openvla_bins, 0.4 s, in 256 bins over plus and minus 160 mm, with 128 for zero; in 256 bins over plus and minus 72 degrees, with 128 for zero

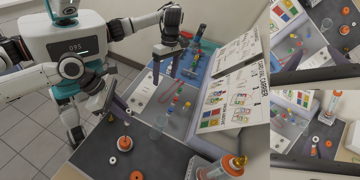R -19 96 509, 56 61 56, -13 73 -67, 19. L 138 -52 658, 2 79 61, -84 34 -42, 96. Base. Camera 1514, 10 -67 -74

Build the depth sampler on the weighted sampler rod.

122 171 176 128 128 128 18 128 128 128 128 128 128 191 128 128 128
